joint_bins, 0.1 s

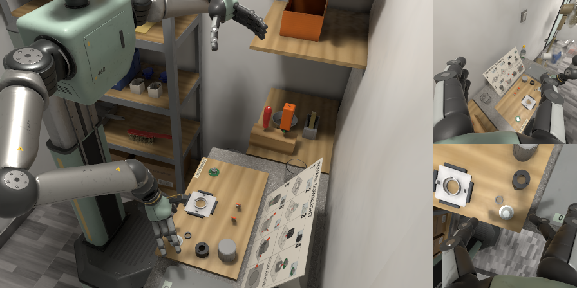R joints 79 60 -115 124 -43 -32 -156, 435 -220 113, 30 16 -94, 45 -89 -1, 91, tips 0 -58 145, 23 102 129, 0 51 146, -23 102 129. L joints 68 56 -17 141 -81 -6 -154, 493 130 601, 69 -60 -41, -70 -69 -16, 126, tips 0 76 145, 23 -74 147, 0 -74 147, -23 -74 147. Torso joints 865. Camera 799 -782 1085, -27 68 -69, 92 39 2

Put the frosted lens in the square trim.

126 127 128 126 131 128 126 153 128 130 128 128 128 128 128 125 128 128 128 128 128 128 128 128 128 128 128 255 128 128 128 128 128 128 128 128 128 128 128 128 128
